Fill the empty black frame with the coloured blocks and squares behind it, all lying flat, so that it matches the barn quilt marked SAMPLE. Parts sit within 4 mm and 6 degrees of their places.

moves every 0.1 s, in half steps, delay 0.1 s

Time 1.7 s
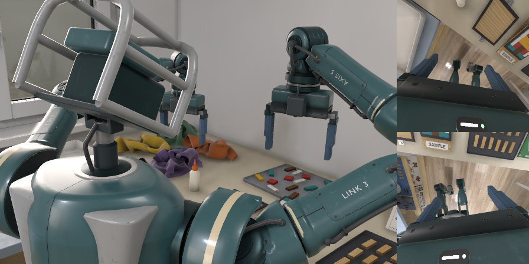C518 R550577455500600500588500453110e585557397 L491598536500600500588500452110e422565514

hold
R500496500 L500496500
R500486500e500486500 L500486500e500486500
R500472500e500472500 L500472500e500472500
R500460500e500460500 L500460500e500460500
R500450500e499454502 L500450500e501454498
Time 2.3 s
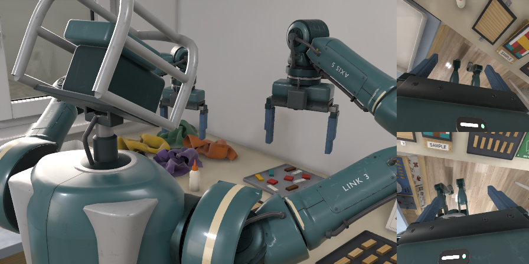C518 R550572455501600500588499453110e584551398 L491593536500600500588500452110e422559514

R500448500e499452502 L500448500e503452499
R500450500e499454502 L500450500e501454498
R500456500e500458500 L500456500e500456500
R500458500e500458500 L500458500e500458500
R500460500e500458500 L500460500e500458500
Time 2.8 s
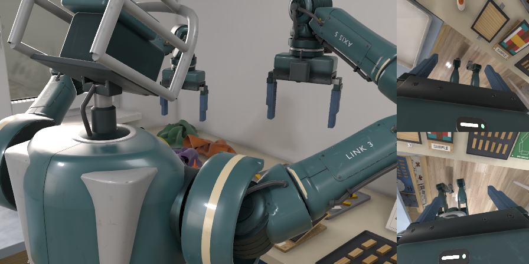C518 R550559455501600500588500453110e584539398 L491580536500600500587500452110e422547514

R500460500e500458500 L500460500e500460500
R500458500e500458500 L500458500e500458500
R500458500e500458500 L500458500e500458500
R500460500e500458500 L500460500e500458500
R500460500e500458500 L500460500e500458500
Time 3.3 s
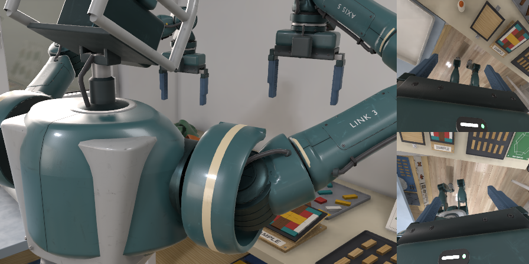C518 R550548455501600500588499453110e584528398 L491569536500600500588500452110e422536514

R500464500e501460498 L500464500e499462502
R500476500e504468498 L500476500e496468502
R500490500 L500490500
hold
R500500500
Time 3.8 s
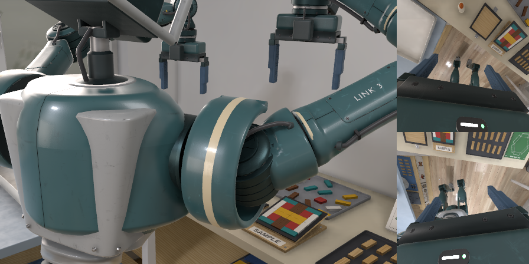C518 R550542455500600500588500453110e585522397 L491563536500600500588500452110e422530514

hold
hold
hold
B503500506
B507499516
B512498528
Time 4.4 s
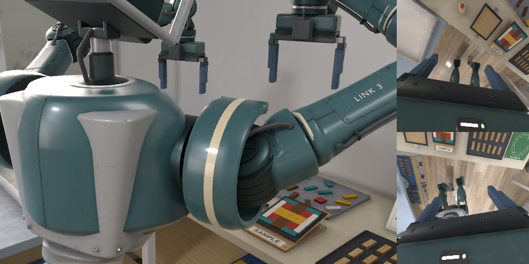C518 R549542458501600500589500455110e585522401 L489563538500600500588500453110e420530514

B517497538
B522496548
B526496558
B530496566
B533496572
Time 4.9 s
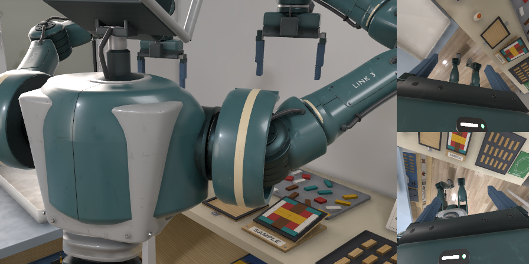C518 R544542484500600500596500472110e591522435 L470563551500600500596500471110e407530515

B534496576
B535496578
B536496579
B536496579
B535496577
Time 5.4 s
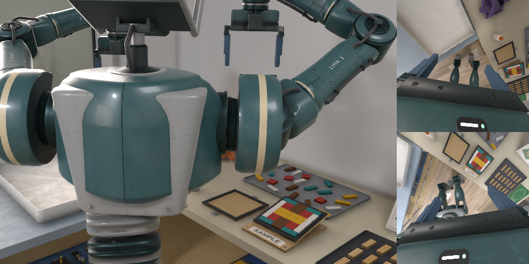C518 R527542521500600500600500501110e586522487 L437563564500600500600500499110e387530511

B533496574
B530497568
B527497560
B523497551
B518497541
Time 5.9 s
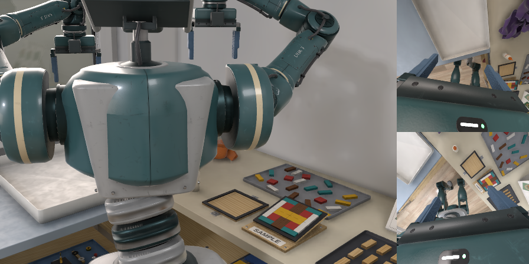C518 R505542547501600500597499525110e570522528 L407563567500600500597500523110e371530504

B514498531
B509498520
B504499509
hold
hold
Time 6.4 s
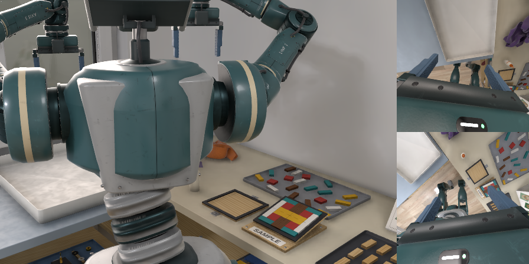C518 R499542553500600500595499531110e564522538 L399563567500600500596500530110e368530502

hold
hold
hold
hold
R516516501500508500460e519504489
R535534505500516500460e539510475
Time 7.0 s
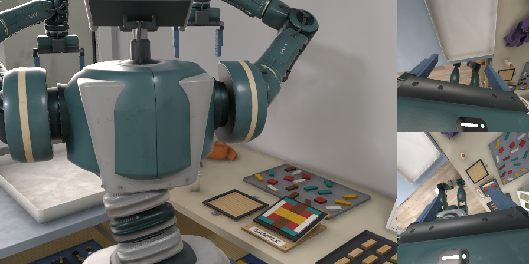C518 R499542553500600500595499531110e566522537 L399563567500600500596500530110e368530502

R554552508500524500460e557516463
R565562510500530500460e562530462
R572570510500534500460
R576576511500536500460
R578578512500538500460
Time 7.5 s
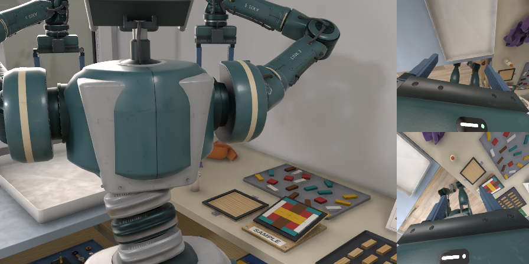C518 R515558556500600500600499505066e582533528 L399563567500600500596500530110e368530502

R578576512500538500466
R578576512500536500500
R578578512500536500500
R578576512500538500500
R578576512498538499500
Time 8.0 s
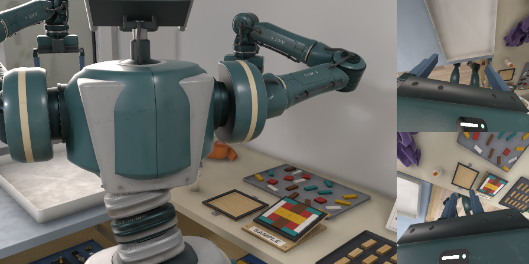C518 R536579559500600500596500471028e595550515 L399563567500600500596500530110e368530502

R580576513498538499500
R580576513500536500500
R578576512501536498500
R578576512501538498500
R578576512500538500500
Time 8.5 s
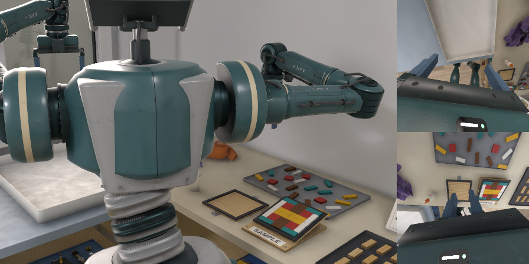C518 R557599563500600500580500440028e600561501 L399563567500600500596500530110e368530502

R578576512500536500500e507528459
R578576512501536498500
R577576513501538498500
R578578512500538500500
R580576513500536500500
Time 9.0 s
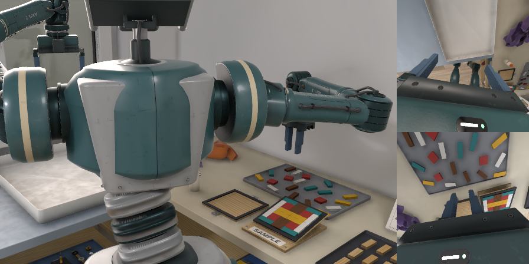C518 R578620566500600500555500416028e601565493 L399563567500600500596500530110e368530502

R580576513501536498500
R578574512501536498500
R570566509503534499500
R560556510503530499500e498482525
R544542509500522500500e496480528
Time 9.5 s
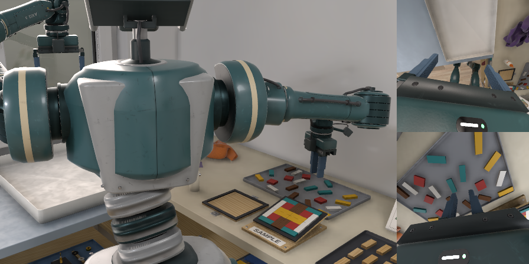C518 R599639569500600500525500403028e601562497 L399563567500600500596500530110e368530502

R529526507500512500500e496488521
R514512504501506498500
hold
R500500500500500500500
hold
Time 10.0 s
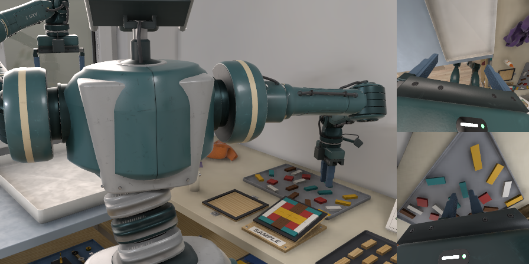C518 R604645570500600500516500401028e600561500 L399563567500600500596500530110e368530502

hold
R499510497
R499522494
R500528496
R501526498
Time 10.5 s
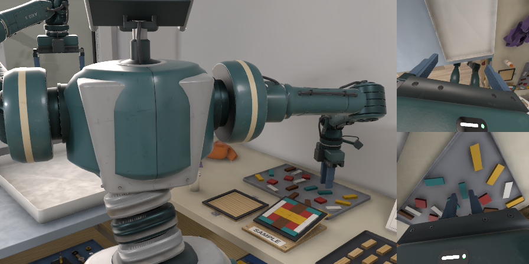C518 R604648569500600500517500401028e600561501 L399563567500600500596500530110e368530502

R501520498
R500512500
hold
R500502500
hold
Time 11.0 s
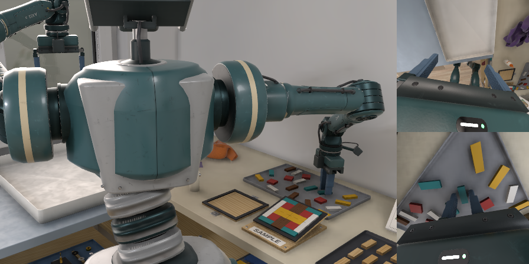C518 R604652569500600500517500401028e599560503 L399563567500600500596500530110e368530502

R500500500500498500485
hold
hold
hold
R500494500
R500482500
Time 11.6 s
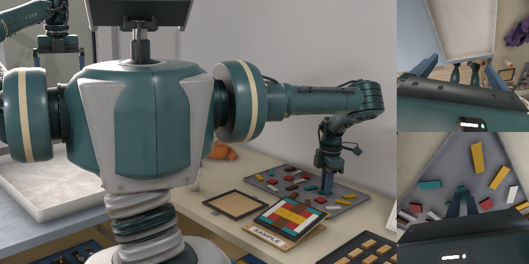C518 R604651569500600500518500402016e600560502 L399563567500600500596500530110e368530502

R488474497500506500500
R465472495500512500500
R441476488500520500500
R419480482500526500500
R406482476500532500500
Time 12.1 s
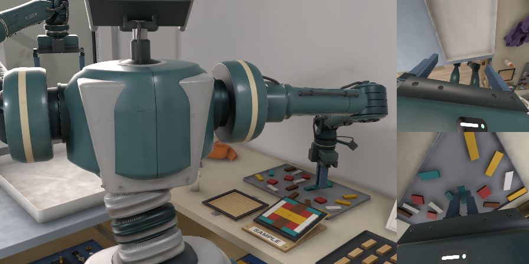C518 R595645567500600500507500400016e601561497 L399563567500600500596500530110e368530502

R400486471500536500500
R397490468500536500500
R398492463499536502500
R400494460499538502500
R403496455500538500500
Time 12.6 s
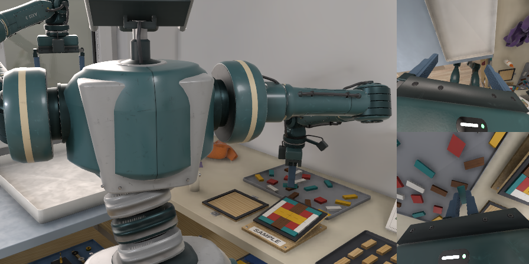C518 R568642559500600500475500403016e601560496 L399563567500600500596500530110e368530502

R404498453500536500500
R405500449499538502500
R408502444499538502500
R410506440500538500500
R416508439500536500500
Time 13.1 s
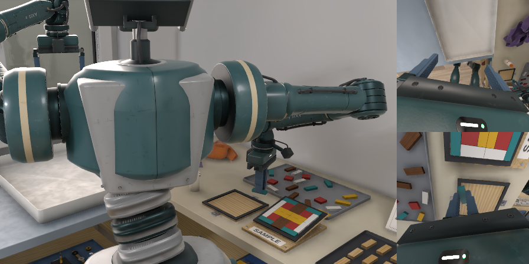C518 R543642545500600501444501417016e599559504 L399563567500600500596500530110e368530502

R425510443499532502500
R444512455499526502500
R461514468500518500500
R477512480500510500500
hold
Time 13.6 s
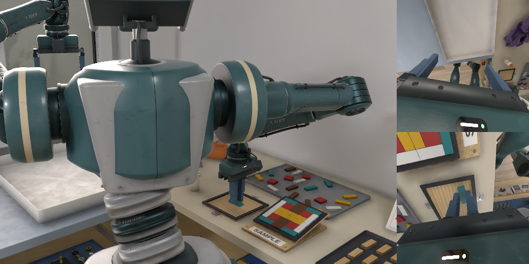C518 R527645532500600501426501432016e594561516 L399563567500600500596500530110e368530502

hold
hold
hold
R497514501
R494526501
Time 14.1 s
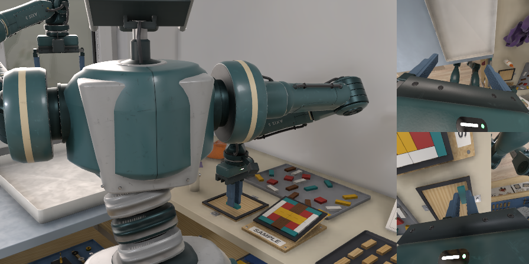C518 R526646532500600501426500433016e594561517 L399563567500600500596500530110e368530502

R496528500
R499522497
R502512494
R500506493
R499502494
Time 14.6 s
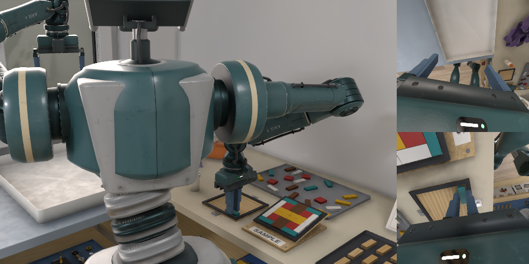C518 R526651531500600500426500433016e592562519 L399563567500600500596500530110e368530502

R498502496500502500506
hold
hold
hold
R500498500
R500490500
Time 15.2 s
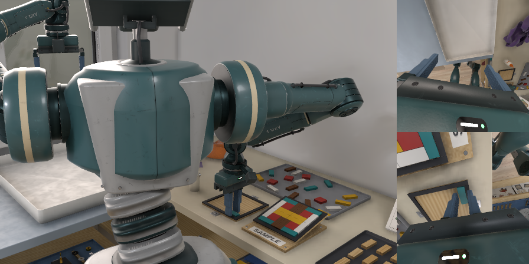C518 R525652530500600500425500434022e592562520 L399563567500600500596500530110e368530502

R503482502500500500530
R516476515
R534476531500502500500
R551480547500504500500
R564484560500506500500
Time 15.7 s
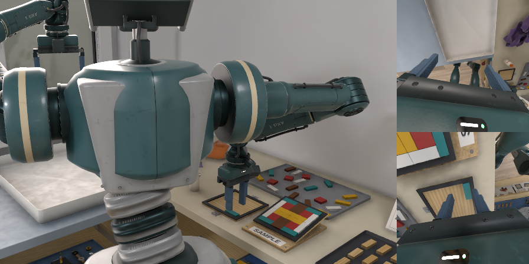C518 R530646535500600500425500434052e597560511 L399563567500600500596500530110e368530502

R573490568500506500500
R577494573500506500500
R579496574500506500500
R579498574500506500500
R579500574500508500500
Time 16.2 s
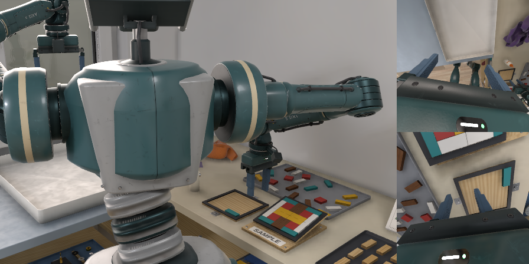C518 R550644554500600500421500439052e599559504 L399563567500600500596500530110e368530502

R580500572500508500500
R579500574500506500500
R579502574501506498500
R580504575501506498500
R578506571501506498500
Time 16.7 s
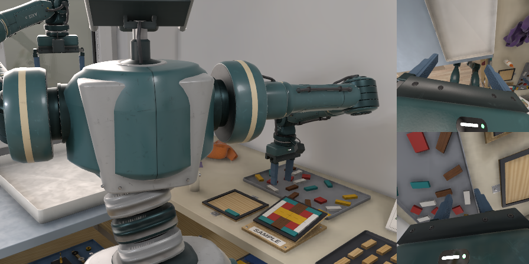C518 R571644574500600500417499444052e597559510 L399563567500600500596500530110e368530502

R571510567501506498500
R561512558501506498500e478500545
R545514541e480498539 Le498496499
R529512528
R515508514
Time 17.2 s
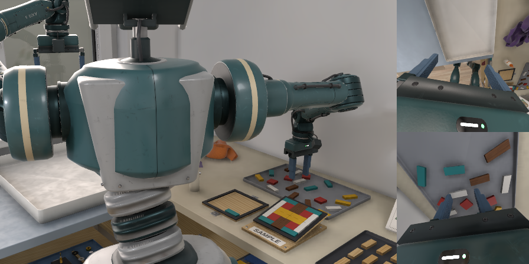C518 R587647588500600500415500447052e592560521 L399563567500600500596500530110e367529501

R505502503500502500500
hold
R500500500
hold
R500502500
